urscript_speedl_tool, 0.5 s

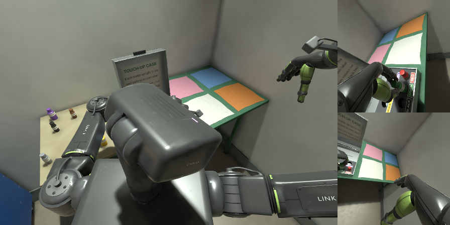R 396 300 441, 0 100 0, 1 0 100, 96, tips 15 -12 123, 21 106 124, 4 106 125, -13 107 122, -28 104 102. L 70 600 583, 3 100 5, -33 6 -94, 12, tips 14 -31 124, 23 -60 125, 6 -57 125, -10 -43 56, -22 -41 51. Base. Camera 1497, 0 68 73, 100 1 0

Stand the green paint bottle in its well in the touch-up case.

speedl(in_tool([0.000, 0.000, 0.000, 0.00, 0.00, 0.00]), a=5) # right
rq_move(0) # right
set_thumb([0.000, 0.000, 0.000]) # right
set_index([0.000, 0.000, 0.000]) # right
set_middle([0.000, 0.000, 0.000]) # right
set_ring([0.000, 0.000, 0.000]) # right
set_little([0.000, 0.000, 0.000]) # right
speedl(in_tool([0.000, 0.001, 0.013, 0.00, 0.00, 0.00]), a=5) # left
rq_move(255) # left
set_thumb([0.000, 0.000, 0.000]) # left
set_index([0.000, 0.002, 0.000]) # left
set_middle([0.000, 0.000, 0.000]) # left
set_ring([0.000, 0.000, 0.000]) # left
set_little([0.000, 0.000, 0.000]) # left
set_base([0.000, 0.000, 0.000])
